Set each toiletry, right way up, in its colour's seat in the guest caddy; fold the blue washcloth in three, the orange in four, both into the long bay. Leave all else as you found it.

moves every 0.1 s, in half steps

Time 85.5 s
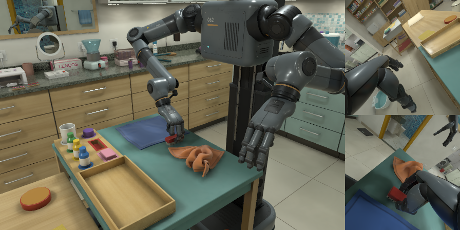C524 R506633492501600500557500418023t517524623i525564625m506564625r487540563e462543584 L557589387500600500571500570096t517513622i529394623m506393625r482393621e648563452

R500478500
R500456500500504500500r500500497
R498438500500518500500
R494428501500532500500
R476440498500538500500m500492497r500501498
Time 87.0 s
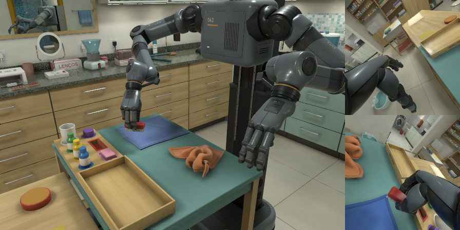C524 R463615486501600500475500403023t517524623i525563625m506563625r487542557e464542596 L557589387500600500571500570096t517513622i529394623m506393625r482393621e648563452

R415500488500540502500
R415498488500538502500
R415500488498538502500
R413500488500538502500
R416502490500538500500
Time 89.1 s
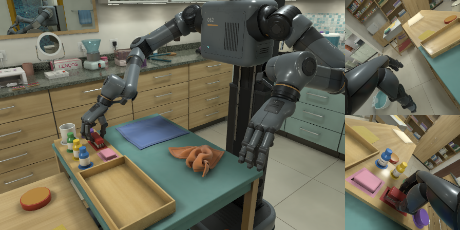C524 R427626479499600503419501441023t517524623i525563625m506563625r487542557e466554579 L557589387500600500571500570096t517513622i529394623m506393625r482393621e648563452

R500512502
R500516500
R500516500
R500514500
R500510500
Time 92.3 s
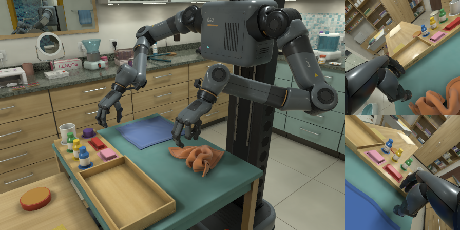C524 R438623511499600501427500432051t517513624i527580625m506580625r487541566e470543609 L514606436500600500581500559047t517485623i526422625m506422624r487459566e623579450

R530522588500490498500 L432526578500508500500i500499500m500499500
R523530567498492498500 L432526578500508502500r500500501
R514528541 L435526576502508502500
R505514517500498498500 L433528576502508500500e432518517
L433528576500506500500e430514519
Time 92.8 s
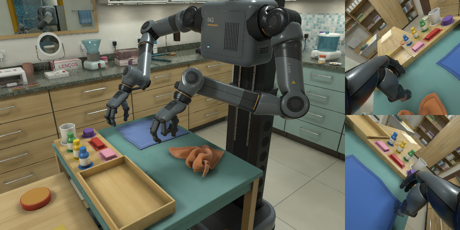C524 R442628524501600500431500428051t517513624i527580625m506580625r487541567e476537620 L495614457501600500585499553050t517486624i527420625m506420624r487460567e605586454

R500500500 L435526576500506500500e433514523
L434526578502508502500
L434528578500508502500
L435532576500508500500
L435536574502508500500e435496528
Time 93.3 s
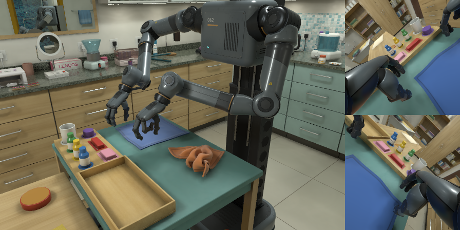C524 R442628524501600500431501428051t517513624i527580625m506580625r487541567e475537620 L477622478501600500588499547050t517486624i527420625m506420624r487460567e585588462

L444536568502506502500e438484506
R500500498 L457530552500506502500e446476485
L474520532e462480482
L490510513
hold
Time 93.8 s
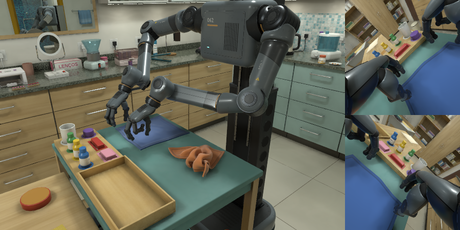C524 R442628524501600500431501428051t517513624i527580625m506580625r487541567e475537620 L468628487500600500590500544050t517486624i527420625m506420624r487460567e573584462

hold
hold
hold
R500512502500502502500 L499514496500504500500
R502524502500506502500 L499528496500506500500
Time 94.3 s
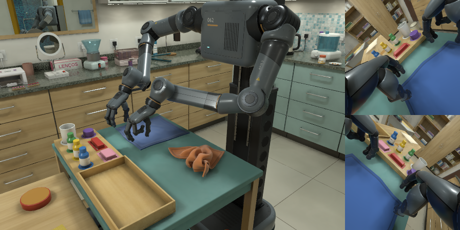C524 R442630524500600500430500429051t517513624i527580625m506581625r487541567e476538620 L468630487500600500590500543050t517486624i527420625m506420624r487460567e573584461

R504536503500506500500 L501538496502508500500
R501538504500506500500 L501540496502506500500
R502530502 L500532498500504500500
R500520500 L500520500
R500510500
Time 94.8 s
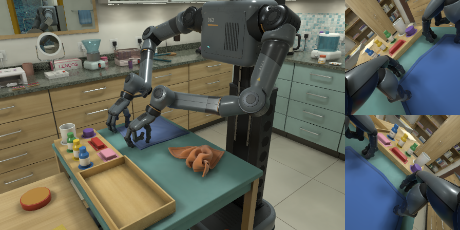C524 R442636525500600500427500431051t516513624i527580625m506581625r487541567e477545619 L468636486500600500592500539050t517487623i527420625m506420624r487460567e574584461

Rt500501500 L502514498
hold
hold
R500508502t501503500i500497500m500496500 L504512499t500496500i500503500m500503500
R502508502t501505500i500495500m500494500 L504510499t500494500i500505500m500505500
R501508504 L504508501
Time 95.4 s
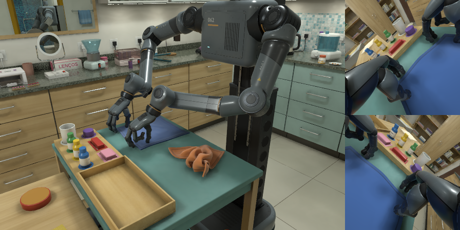C524 R443636525500600500427500431047t516514623i526578625m506577625r487541567e477545619 L469636487501600501592499539046t516485623i526422625m506422624r487460567e574584461

R501508504t501505500i499494499m500494499 L504508499i500505500m500505500
R502508502i499494499m500494499 L504510499t501496500i500505500m500505500
R502508502t500504500i499494500m500494500 L504510499t500496500i500505500m500505500
R501508504t500504500m500495500 L504510501i500505500m500505500
R501508504t501504500i500496500m500496500 L504508501t500496500i500505500m500505500
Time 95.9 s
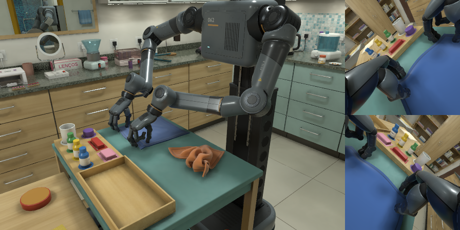C524 R444636526500600500428500431035t516518623i526570625m506569625r487541567e478544619 L470636487500600501592499539035t516481623i526429625m506430624r487460567e575585461

R501508504t501504500i499495500m500495500 L504510499t500496500i500505500m500505500
R501508504t501505500i499495500m500495500 L504510499t501496500i500505500m500505500
R501508504i500495500m500495500 L504510499i499505500m500505500
R501508504t500505500i499494500m500495500 L504508499t500496500i499505500m500505500
R501508504i499494500m500495500 L504510501i499506500m500505500
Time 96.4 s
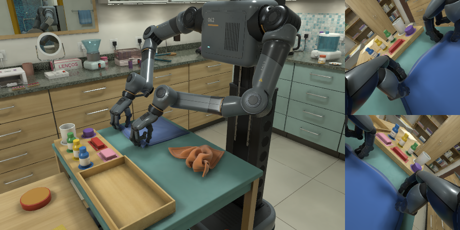C524 R444636526500600500427500431024t516522623i525563625m506562625r487541567e478544620 L471636487500600501592499539023t517477623i525437625m506437624r487460567e576585461

R502508502t500505500i499494500m500495500 Lt500496501i499506500m500505500
R502508502t501505500i499494500m500495500 L504510499i499506500m500505500
R501508504t501505500i499494500m500495500 L504510499t500495500i499506499m500505500
Rt501506500i499494500m500495500 L504510499t500494500i499507500m500505500
R502508502i499493499m500495500 L504510499t500494500i499506500m500505500
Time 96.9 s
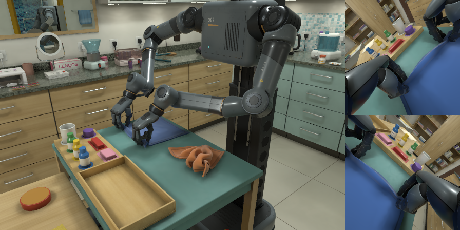C524 R445636527500600500427500431012t516527624i524555625m506554625r487541567e478544621 L471636488500600501592500539011t516472624i524445625m506445625r487460567e577585461

Rt500503500i499493499m500494500 L502510498t500494500i499506499m500505500
Rt501501500m500494500 Lt501493500i499507498m500505500
R498508502t501510498i500495498m500496497 Lt501497499m500506499
Rt503525492i499488495m500490493r500500498 L501510496t502482495i499510497m500507496r500500498
R498506502t505538484i498482491m500484489r500500497 L501508496t504468488i499517493m500513492r500500497
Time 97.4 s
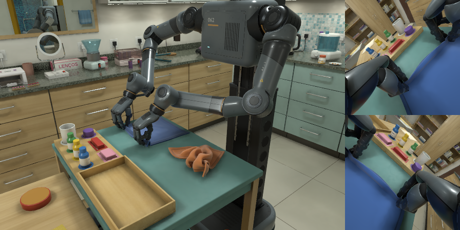C524 R445636527500600500427500431003t516530623i524549624m506550624r487541566e479544621 L472636488500600501592500539004t516470624i524449625m506450625r487460567e577585461

R498502502t506539482i498481491m500483489 L501506496t506458480i498522489m500517488
R500494502r500500497 L501496496r500500497
R500482502i498481490m500483489r500500497 L503482496t506460480i498522489m500517489r500500497e500494490
R500466502t506537482i498480490m500481489 L502468498
R500454502r500500497 L502456498r500500497
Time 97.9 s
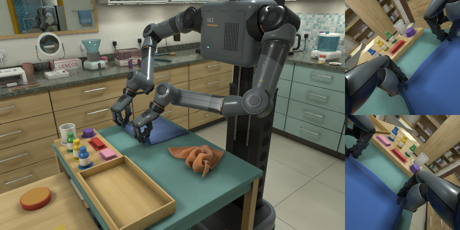C524 R445632527500600500427500431000t516534623i524548624m506548624r487541561e478541622 L472632488500600500592500539001t516467624i524450625m506451624r487460562e577585460

R500460502 L500460498t506460480m500518489
R500470500t506538482m500482488r500501497 L500470498r500500497
R498484500 L500484498r500499497
Rr500501498
Rr500501498 L500500500
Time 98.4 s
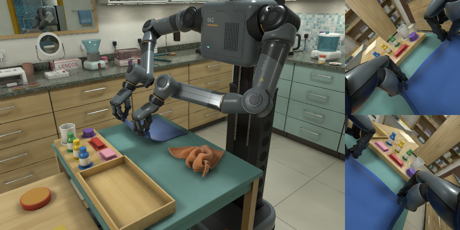C524 R445626527500600500427500431000t516534623i524548624m506548625r487542558e478536623 L472626488500600500592500539001t516467624i524450625m506451624r487459558e577584459

Rt506538481 Lr500499499
Rr500501499
Lr500499499
hold
hold
R500500502
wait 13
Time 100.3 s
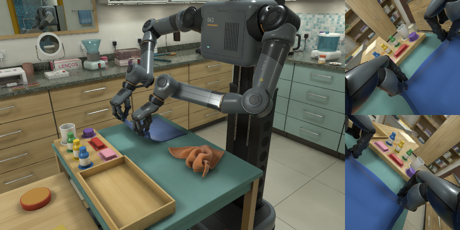C524 R445626527500600500427500431000t516534623i524548624m506548625r486543556e478536623 L472626488500600500592500539001t516467624i524450625m506451624r486457556e576584459

hold
hold
hold
hold
hold
hold
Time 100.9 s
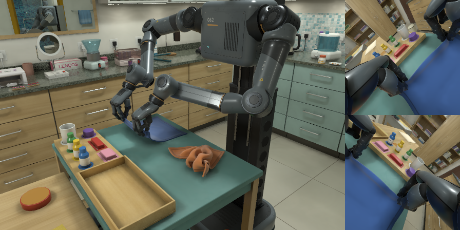C524 R445626527500600500427500431000t516534623i524548624m506548625r486543556e478536623 L472626488500600500592500539000t516467624i524450625m506451624r486457556e576584459

hold
hold
hold
hold
hold
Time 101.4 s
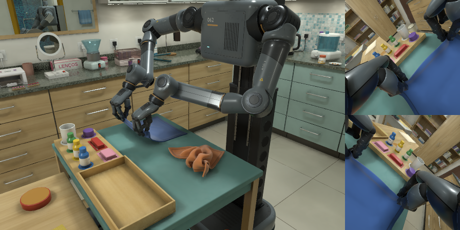C524 R445626527500600500427500431000t516534623i524548624m506548625r486543556e478536623 L472626488500600500592500539000t516467624i524450625m506451624r486457556e576584459

hold
hold
hold
hold
hold
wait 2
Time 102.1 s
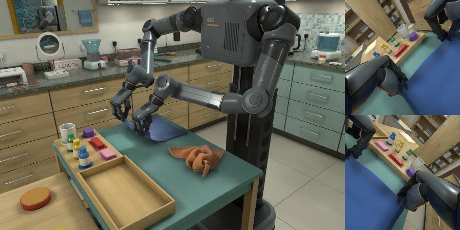C524 R445626527500600500427500431000t516534623i524548624m506548625r486543556e478536623 L472626488500600500592500539000t516467624i524450625m506451624r486457556e576584459

hold
hold
hold
hold
hold
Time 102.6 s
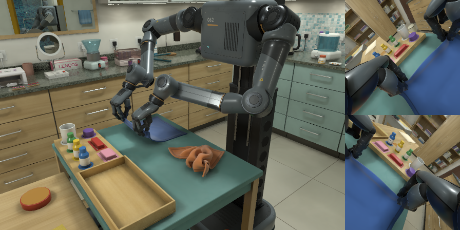C524 R445626527500600500427500431000t516534623i524548624m506548625r486543556e478536623 L472626488500600500592500539000t516467624i524450625m506451624r486457556e576584459

hold
hold
hold
hold
hold
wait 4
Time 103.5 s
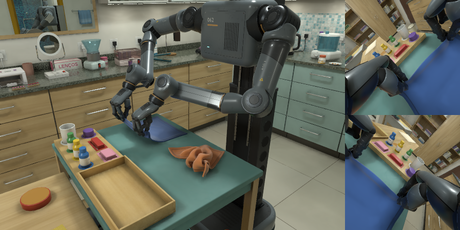C524 R445626527500600500427500431000t516534623i524548624m506548625r486543556e478536623 L472626488500600500592500539000t516467624i524450625m506451624r486457556e576584459

R501476492500500502500e494482499 L503476492500500502500
R503450484 L505450483499498504500
R504424474497498504500 L507424473497498504500
R505406468497498504500 L510408465497498504500e497484471
R506398464497498504500 L510400465497498504500
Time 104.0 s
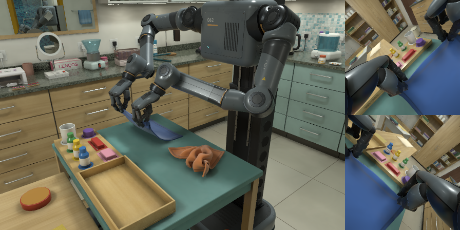C524 R446611522498600498428497431000t516534623i524548624m506548625r486543556e476528623 L473610483497600499591503540000t516467624i524450625m506451624r486457556e577582455

R506398464497496504500 L508400465497498504500
R506400464497496504500 L508402465497496504500
R504402462497498506500 L508402461497496506500
R506406454495498505500 L510408453497498506500
R509416445495496503500 L511418445495498505500e495476469
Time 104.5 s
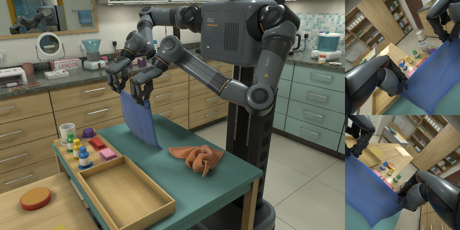C524 R447584511494600494430491429000t516534623i524548624m506548625r486543556e474519620 L475584473492600497590508543000t516467624i524450625m506451624r486457556e575578449

R511430433495496503500e468512458 L513432433495498505500
R513444423495496505500e461528441 L515448421497498506500
R514462417497496506500e459538428 L514466415497498506500
R512476413497496506500 L514478413497498506500
R512488413495496503500 L515490411497498504500
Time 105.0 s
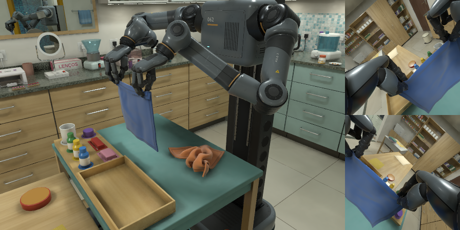C524 R451571490490599490433486427000t516534623i524548624m506548625r486543556e464527604 L479571452487599494589515544000t515467624i524450625m506451624r486457556e580573441

R514498413495496503500 L515500411497498504500
R514502413495496505500 L514504413497498506500
R514502413495496505500 L515504411497498506500
R514502413495496505500e490520415 L515504411497498506500
R514502413495496505500 L513504411497498506500
